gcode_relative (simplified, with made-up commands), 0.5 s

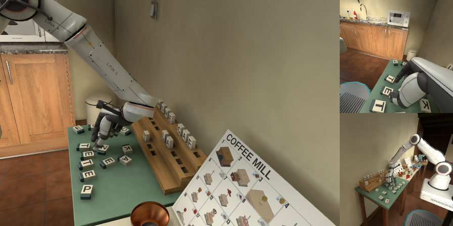R 493 86 63, -46 4 -88, 3 100 3, 20, tips 21 37 177, 22 96 178, 9 61 105, -14 57 94, -30 55 84. Base. Camera 424 -747 620, 36 81 -46, 93 -36 8

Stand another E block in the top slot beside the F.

G91 G1 X-7.3 Y0.7 Z-24.1 A0.0 B0.0 C0.0 S20.4
